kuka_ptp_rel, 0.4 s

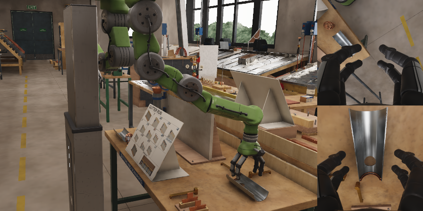R joints 11 6 43 24 155 87 -34, 519 -278 79, -1 0 -100, -100 3 1, 94, tips 18 -55 147, 18 55 146, -18 55 147, -18 -55 146. L joints 97 -23 87 50 116 152 -16, 32 590 352, 0 0 -100, -82 57 0, 33, tips 19 24 146, 18 -25 147, -18 -24 147, -18 24 147. Torso joints 820. Base. Camera -300 -1245 647, 38 90 -22, 92 -38 2

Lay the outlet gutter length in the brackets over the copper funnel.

R: PTP_REL {A1 -0.04, A2 2.76, A3 -3.84, A4 -1.12, A5 1.05, A6 -2.78, A7 1.11}
R: GRIP(94.9)
L: PTP_REL {A1 -0.07, A2 0.04, A3 -0.03, A4 -0.01, A5 -0.02, A6 0.00, A7 0.06}
L: GRIP(33.3)
